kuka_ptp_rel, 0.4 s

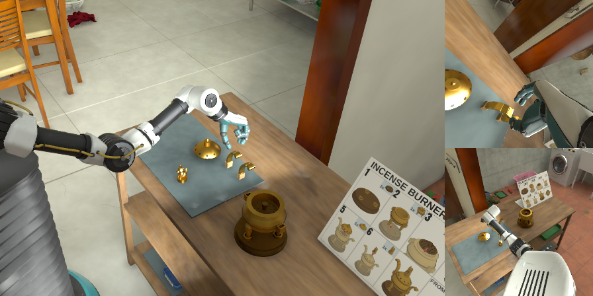R joints 48 23 60 -3 -73 4, 618 -511 136, -10 -25 -96, 93 -36 0, 34, tips 15 22 124, 24 71 125, 7 72 125, -10 40 66, -22 39 59. Torso joints 345. Base. Camera -429 -1053 1088, 67 38 -64, 52 -85 5

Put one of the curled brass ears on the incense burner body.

PTP_REL {A1 0.34, A2 -0.74, A3 -0.95, A4 -1.42, A5 0.72, A6 0.36}
GRIP(33.8)
